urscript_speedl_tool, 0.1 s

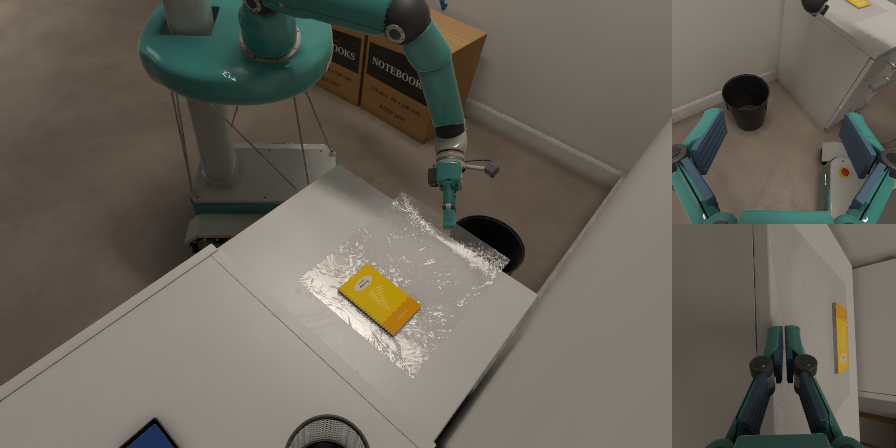R 287 715 629, -6 44 -89, -37 -84 -39, 2. L 294 531 1296, 16 40 -90, -98 -6 -20, 96. Camera 1337, 4 76 65, 100 -5 0

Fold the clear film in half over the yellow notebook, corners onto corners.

speedl(in_tool([0.014, 0.135, -0.015, 0.50, 0.12, 0.35]), a=5) # right
rq_move(254) # right
speedl(in_tool([0.000, 0.000, 0.000, 0.00, 0.00, 0.00]), a=5) # left
rq_move(0) # left
